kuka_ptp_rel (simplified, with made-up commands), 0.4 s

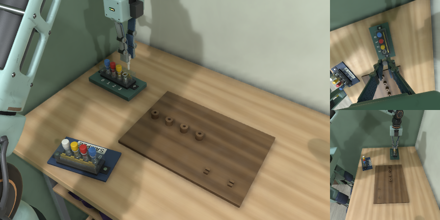R joints -12 46 11 73 -9 63 -63, 602 185 147, -1 -1 -100, 100 -6 -1, 16. Torso joints 384. Base. Camera -22 -306 676, 63 36 -69, 52 -85 3

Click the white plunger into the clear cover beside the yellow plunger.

PTP_REL {A1 -1.34, A2 1.64, A3 0.01, A4 -1.94, A5 -0.24, A6 0.33, A7 1.18}
GRIP(0.2)
